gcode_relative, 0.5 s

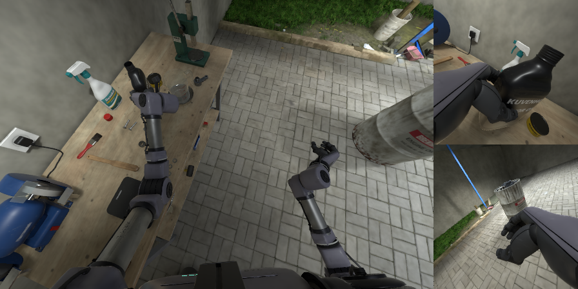R 421 -487 1005, 85 -11 -52, -14 -99 0, 30, tips 15 24 124, 22 69 125, 5 69 125, -13 70 122, -33 71 110. L 717 306 1078, 84 21 -50, 25 -97 0, 50, tips 15 -13 125, 23 -78 125, 5 -78 125, -14 -78 122, -33 -73 110. Base. Camera 215 -4 1620, 36 -3 -93, -7 -100 0

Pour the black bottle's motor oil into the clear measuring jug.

T1 G91 G1 X0.0 Y0.0 Z0.0 A0.0 B0.0 C0.0 S30.3
T2 G91 G1 X0.0 Y0.0 Z0.0 A0.0 B0.0 C0.0 S35.7
M100 (base) -7.9 3.0 -0.5
